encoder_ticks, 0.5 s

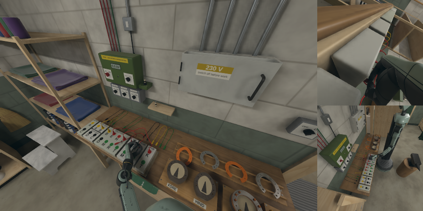R joints 33 -8 103 -70 -36 -13, 417 -420 87, -23 -96 -16, 97 -24 1, 0, tips 22 46 129, 25 65 131, 8 53 82, -14 49 72. Torso joints 646. Base. Head -62 38. Camera 67 -73 839, 37 -70 -61, -88 -47 0
2423,1958,3215,1247,1644,1904,0,22,46,129,25,65,131,8,53,82,-14,49,72,646,0,0,2048,1342,2481

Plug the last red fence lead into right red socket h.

2423,1959,3209,1253,1641,1900,0,22,45,129,25,66,131,8,53,82,-14,48,73,645,0,0,2048,1342,2481
